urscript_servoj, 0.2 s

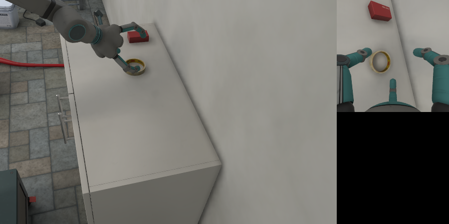R joints -23 15 45 71 4 -2 56, 771 238 90, 72 30 -63, 62 -68 39, 122, tips 0 -72 179, 61 35 179, -61 35 179. Camera 543 -703 812, 28 63 -73, 95 -29 11
servoj([-0.3937, 0.2577, 0.7911, 1.2310, 0.0628, -0.0300, 0.9834])
rq_move(86)
set_thumb([0.000, -0.072, 0.179])
set_index([0.061, 0.035, 0.179])
set_middle([-0.061, 0.035, 0.179])

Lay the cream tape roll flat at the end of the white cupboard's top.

servoj([-0.3943, 0.2633, 0.7820, 1.2345, 0.0815, -0.0297, 0.9641])
rq_move(91)
set_thumb([0.000, -0.071, 0.179])
set_index([0.059, 0.033, 0.179])
set_middle([-0.059, 0.033, 0.179])
